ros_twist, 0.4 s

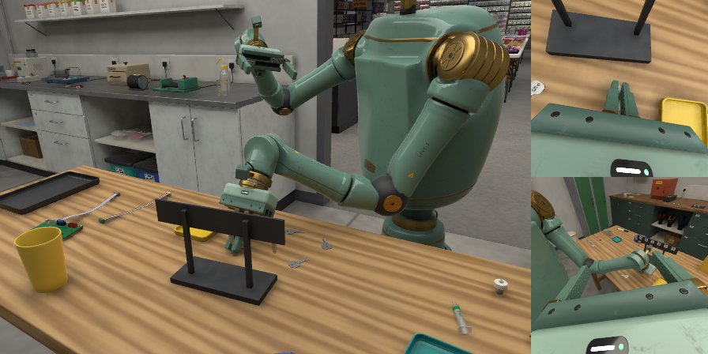R 411 -39 327, -5 96 -27, 98 10 18, 110. L 565 233 17, 45 45 -77, 70 -71 -1, 6. Camera 646 957 436, -19 -92 -35, -97 22 -4

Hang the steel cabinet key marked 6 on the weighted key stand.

right_twist: {linear: {x: 0.000, y: 0.000, z: 0.000}, angular: {x: 0.00, y: 0.00, z: 0.00}}
right_gripper: {position: 0.110}
left_twist: {linear: {x: 0.002, y: 0.001, z: 0.068}, angular: {x: 0.00, y: 0.00, z: 0.00}}
left_gripper: {position: 0.000}
